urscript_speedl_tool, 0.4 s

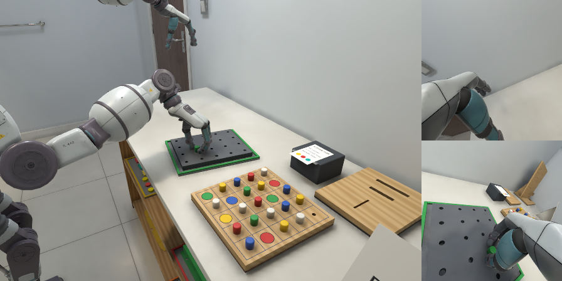R -64 467 844, 0 100 1, 90 1 -44, 19, tips 21 38 154, 34 78 155, 9 78 155. L -139 172 1278, 0 100 0, -77 0 -64, 119, tips 22 14 152, 30 -130 154, 6 -130 154. Camera 512, -1 47 88, 100 3 0

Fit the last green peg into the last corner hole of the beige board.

speedl(in_tool([0.000, 0.000, 0.000, 0.00, 0.00, 0.00]), a=5) # right
rq_move(255) # right
set_thumb([0.003, 0.028, -0.009]) # right
set_index([-0.002, -0.012, -0.003]) # right
set_middle([0.000, -0.014, -0.005]) # right
speedl(in_tool([0.000, 0.000, 0.000, 0.00, 0.00, 0.00]), a=5) # left
rq_move(0) # left
set_thumb([0.000, 0.000, 0.000]) # left
set_index([0.000, 0.000, 0.000]) # left
set_middle([0.000, 0.000, 0.000]) # left
